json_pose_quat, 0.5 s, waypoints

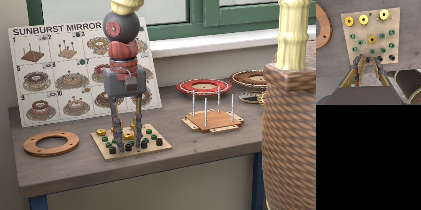R 332 404 36, 0 -1 -100, 4 -100 1, 28. Camera -647 569 474, 92 -23 -33, -25 -97 -3
{"arm": {"position": [0.332, 0.404, 0.036], "rotation": [0.003, 1.000, 0.020, 0.000], "gripper": 0.028}}

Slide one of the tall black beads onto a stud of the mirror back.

{"arm": {"rotation": [0.000, 1.000, 0.020, 0.002], "gripper": 0.009}}
